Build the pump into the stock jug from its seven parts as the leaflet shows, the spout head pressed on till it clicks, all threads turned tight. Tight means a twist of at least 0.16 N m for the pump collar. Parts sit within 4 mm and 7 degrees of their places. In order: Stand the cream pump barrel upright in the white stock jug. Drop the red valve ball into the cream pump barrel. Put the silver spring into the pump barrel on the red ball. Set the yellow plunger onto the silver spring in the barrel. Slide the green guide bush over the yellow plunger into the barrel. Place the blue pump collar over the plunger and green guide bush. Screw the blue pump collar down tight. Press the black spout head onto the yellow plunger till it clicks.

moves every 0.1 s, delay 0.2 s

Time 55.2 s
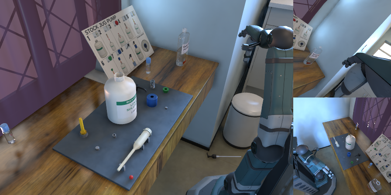C538 R596612469496588548503452588096t515488623i521606624m504606625e602661381

hold
B495500500
B483500500
B471500500
B469500500
B479500500
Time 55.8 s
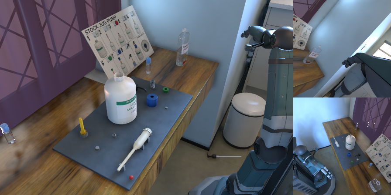C538 R602612466496588548503452588096t515488623i521606624m504606625e608661379

hold
hold
hold
hold
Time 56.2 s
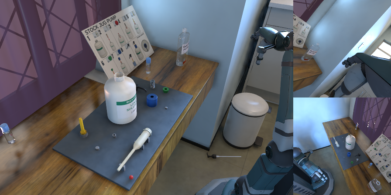C538 R607612464496588548503452588096t515488623i521606624m504606625e613661377

hold
Ri499500500m500492500
Ri497500500m500470494
Ri495500500m501447474
Ri495500500m502447453
Rm502468456
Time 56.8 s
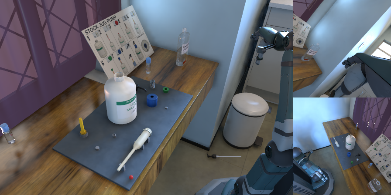C538 R607612464496588548503452588093t515488623i519606624m504587623e613661377

Rm501489473
hold
hold
Rm500500499
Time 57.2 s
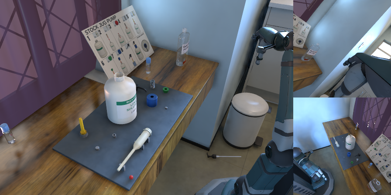C538 R607612464496588548503452588071t515488623i515605624m506544576e613661377

hold
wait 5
R487501495497495502500t500509502i500485502
R474503490494491503500t500512502i500483502
R464504487491487504500t500513501i500485501
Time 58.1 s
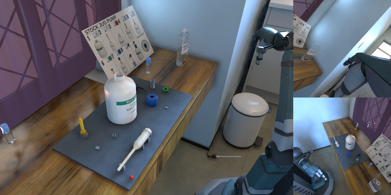C538 R605612464494588547501453588069t515489623i515603624m506544574e613661377

R458506485490485504500t500511500i500489500
R454507483489483504500t500509500i500491500
R453508481488483503500t500510500i500496500
R453511481488483502500t500505500i500501500
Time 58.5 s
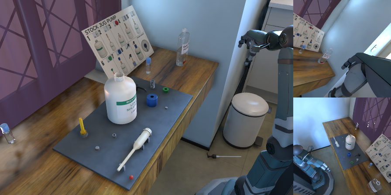C538 R589614457482593533485465592044t515504625i515584626m506544574e615660384

R453514480488483501500t500508499i500491499m500500499
R453517477487484500500t500501500i500497500m501500500
R452521476487484499500t500503500i500498500m500500501
R453524474487485498500m500500501
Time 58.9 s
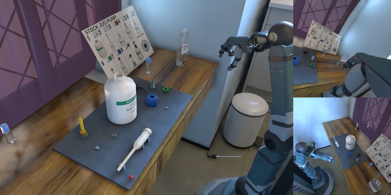C538 R571620449476596512464480591033t515513624i515577625m506544574e614659391

R453527473488486498500
R454529472491486498500
R455529471494484498500
R455529471497484499500
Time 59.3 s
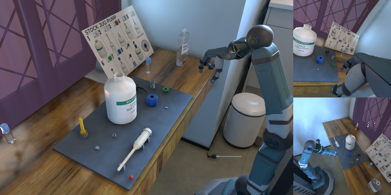C538 R553631439479597492446495584033t515513625i515580626m506544575e616659391

R454529471498484500500
R455528470499485501500
R455528471499486500500
R454527472499487500500
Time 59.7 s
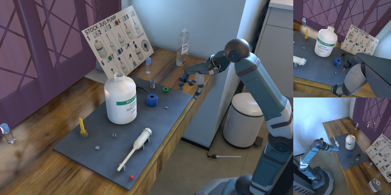C538 R535642428483597485429498570033t515513625i515580626m506544575e619659390

R453526472499488500500
R453525472499489500500
R454525472499490500500
R457523474499491501500
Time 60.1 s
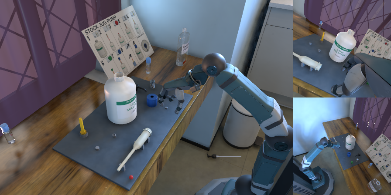C538 R517653418487597482418500557033t515513625i515580626m506544575e615659393

R462519478499493501500
R476511486
hold
R499500497500499501500
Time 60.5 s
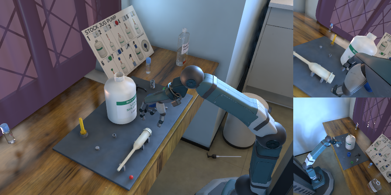C538 R502661411489597480413501549033t515513625i515580626m506544575e608659395

hold
R500500499500500500500
R500501499t500501500i500499500
R500509498t500505499i500495499m500500499
R500518497499500500500t500504500i500496500
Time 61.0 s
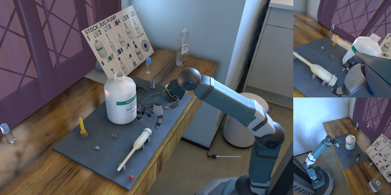C538 R502661410489597480412500548033t515513625i515580626m506544575e608659395

R500521497499501501500t500508499i500492499
R499520498t499500500i500500501
R500512499t500499500i500501500
Rt500498500
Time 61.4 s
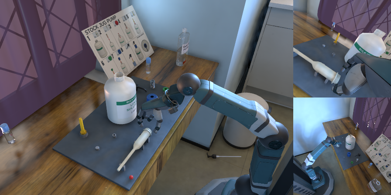C538 R502668409488597479413500549024t515519624i515574625m506544574e613659394

hold
R500500500t500505500i500495500
Ri500495500
hold
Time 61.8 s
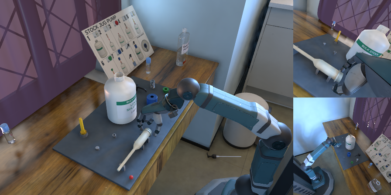C538 R502670409488597479413500549026t515518624i515575625m506544574e613659394

Rt500504500i500495500
Rt500503500
Rt500503500i500495500
Rt500504500i500495500
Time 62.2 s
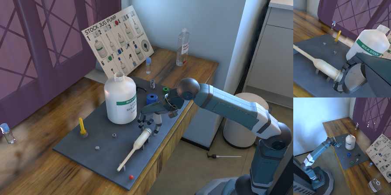C538 R502670409488597478413500549017t515524624i515569625m506544574e613659394

Rt500504500i500495500
Rt500504500i500499500
Rt500510498i501489497m500500499
Rt502522492i504477491m500500497
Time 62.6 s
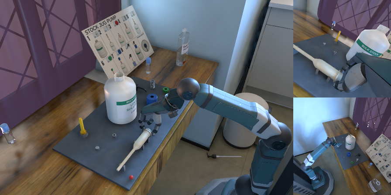C538 R502670409488597478413500549014t515526625i515567626m506544574e613659394

Rt504533487i506467485
Rt503529489i505471488m500500497
Rt502523492i503476491m500500497
Rt501517495i503483495m500500497
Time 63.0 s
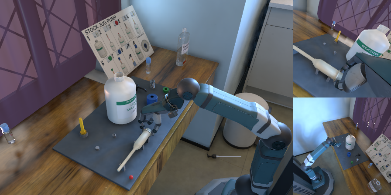C538 R502670409488597478413500549011t515528624i515564625m506544571e613659394

Rt501516495m500500497
Ri503483495m500500497
R500498500m500500497
R500487500
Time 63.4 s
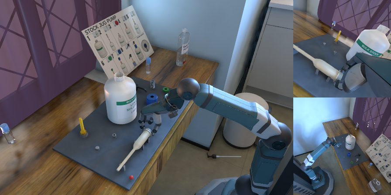C538 R502670409488597478413500549012t515528624i515565625m506544567e613659394

R500475500m500500497
R500470500501499500500
R498472499502497501500
R494473496507491503500m500501499
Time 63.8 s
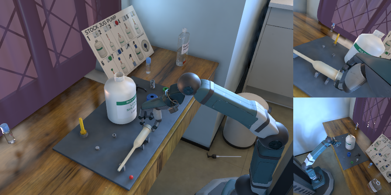C538 R502662409488597479413500548012t515528624i516565625m506544564e609659395

R491472493511485504500
R488470491515482505500
R486468490516481506500t503518495i503481494
R485467490517480507500t503522493i503477492
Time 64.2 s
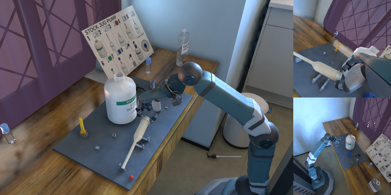C538 R498650407486599491406490531012t515528624i516565625m506545563e601660396

R484468490518481507500t503526491i504474490
R487473492517483506500t504530489i505471488
R490479494516485506500t504533486i506468485
R493483496517485507500t505536484i506465483
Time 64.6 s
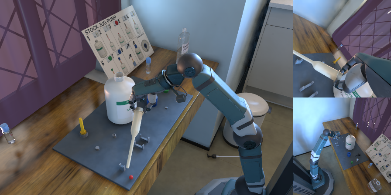C538 R492637405477597510403477501012t515527624i516564625m507545563e586663397

R493484496519484507500
R494485497520484508500
R494486498521485508500
R496484499522486509500
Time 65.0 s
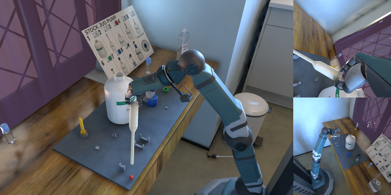C538 R488630404464589529408472473011t516528624i515564625m507545563e583664396

R494486499522487508500
R496486501523488508500
R495487502523489508500
R495486504524490509500
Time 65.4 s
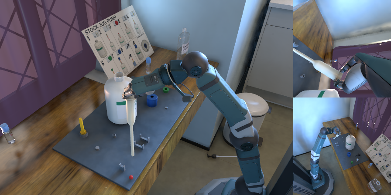C538 R486624405448572547419475447011t516528624i515564625m507545563e588663395

R496487505524491509500
R497488507524492509500
R497488508524493509500
R497491508522495507500t502530488i505471487m500501499
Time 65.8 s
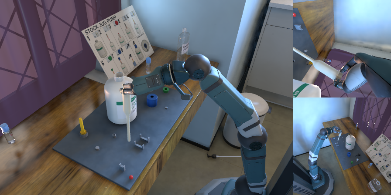C538 R484617408434546559429488431011t516528624i515564625m507545563e596661395

R498493507517497505500t501523492i504478491m500501498
R499496504510499503500t500516496i502484495
Rt502516495m500499500
Rm500500501
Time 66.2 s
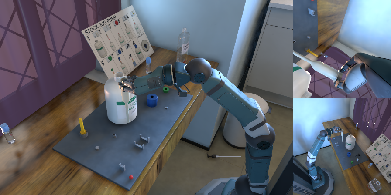C538 R483613410428525564433500425012t514528624i516565625m507546561e601660395

hold
hold
R500497500e501497500
R500492500e501492500
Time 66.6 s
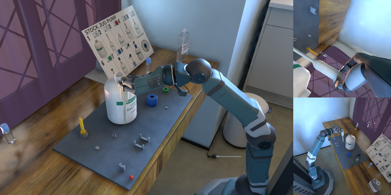C538 R483613410428525565433501425012t515527624i515565625m507546562e601660395

R500486500500500500500e501485500
R500480500e500481500
R500475500e497478500
R500471500e493478500
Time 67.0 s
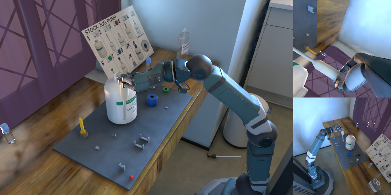C538 R483608410428525565433501425012t515527624i515565625m507546562e601655395

R500474500e496478500
R500478500e500478500
R500478501e501478500
R500477501e500478500
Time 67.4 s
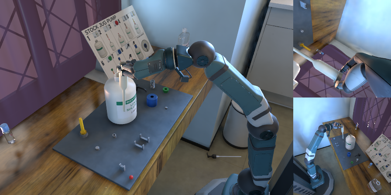C538 R483597410428525565433501425012t515527624i515565625m507546562e599645395

R500478500e500478500
R500477500e500478500
R500477500e500478500
R500478500e500478500
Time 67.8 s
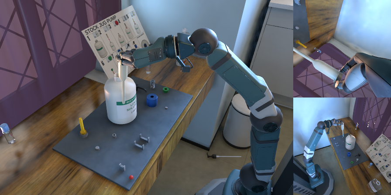C538 R483588410428525565433501425012t515527624i515565625m507546562e599636395

R500478500e501478500
R500477500e500478500
R500478500e502477500
R500479500e502477500
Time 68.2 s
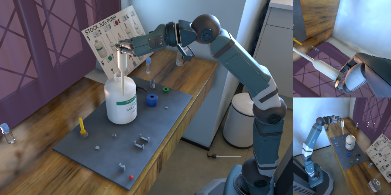C538 R483578411428525565433501425012t515527624i515565625m507546562e599627395

R500478500e501477500
R500478500e501478500
R500481500e505477500
R500487500e508480500
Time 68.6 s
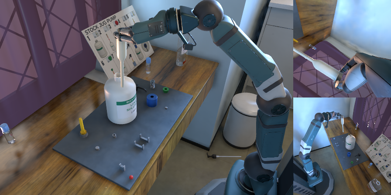C538 R482569410428525565433501425012t515527624i515565625m507546562e599618395

R500493500e505488500
Re501497500
hold
hold
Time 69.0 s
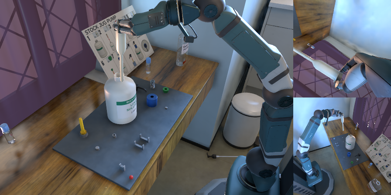C538 R483566410428525565433500425012t515527624i515565625m507546562e601612395

hold
R497502510499502499500
R493505521497505498500
R489508532496508496500
R488509538496509496500
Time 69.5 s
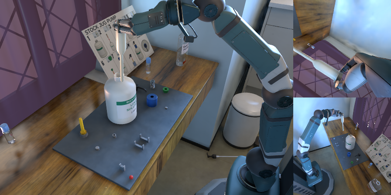C538 R482567413429526566432500427012t515527624i515565625m507546562e599613395

R487509541497509497500
R487509541499508499500t502516496
R489509535500507500500t502520494i504479493
R493507527500505500500t502519494i504480493
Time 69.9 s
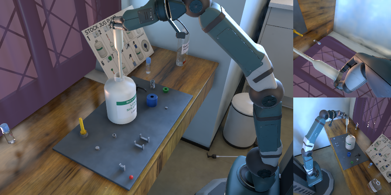C538 R477571428439533572424500435012t515527624i515565625m507546562e589615399

R497503516t502517495i503483494
hold
hold
hold
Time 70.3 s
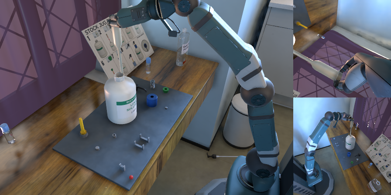C538 R475573437443533575420500440013t515527624i517564625m507546562e586616401

R500500501500500500500
hold
hold
hold
hold
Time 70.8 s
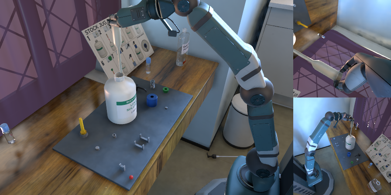C538 R475573438444533576420500440013t515527624i516564625m507546562e587616401

R501507500501500502500
R501516500501500504500
R503527500501500504500t503519495i502482494
R501538500t503523493i503478492
R501543499t503527491i503475490
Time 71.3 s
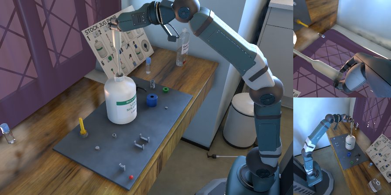C538 R475579438442530576420498440013t515527624i516564625m507546562e597613398

R500544499t503530489i504472488
R500540499t504534486i506469485
R500535500t504537484i507466483
R500531500m500499500
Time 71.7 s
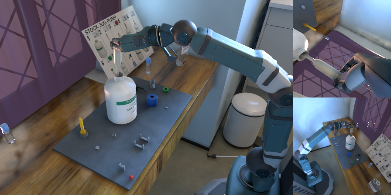C538 R475597438442529576420497440012t516528624i516564625m507546562e607612395

R500529500t504536484
R500530500
R500534500t503533486i506469486
R500533500t503527490i505475490m500501500
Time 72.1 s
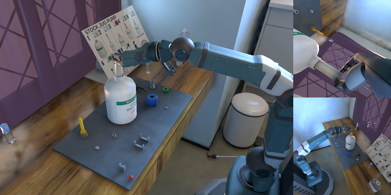C538 R475609438442529576420498440011t516528624i515564625m507545562e611612394

R500530500t502519494i503482494m500501499
R500522500499500499500t502520494i501480493
R501515500t500523492i497475490m500499500
R501507500t502527490i502472488m500499501
